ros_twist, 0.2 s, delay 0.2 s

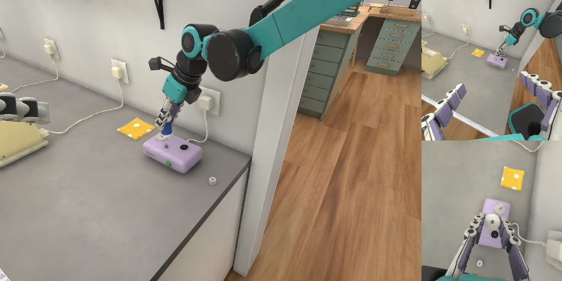R 671 244 884, 31 33 -89, 72 -69 0, 31. L 367 442 1084, 73 -35 -58, -26 -94 24, 116. Camera 75 251 1246, 79 -18 -59, -20 -98 3

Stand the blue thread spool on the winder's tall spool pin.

right_twist: {linear: {x: 0.114, y: 0.032, z: -0.007}, angular: {x: 0.00, y: 0.00, z: 0.00}}
right_gripper: {position: 0.022}
left_twist: {linear: {x: 0.000, y: 0.000, z: 0.000}, angular: {x: 0.00, y: 0.00, z: 0.00}}
left_gripper: {position: 0.116}
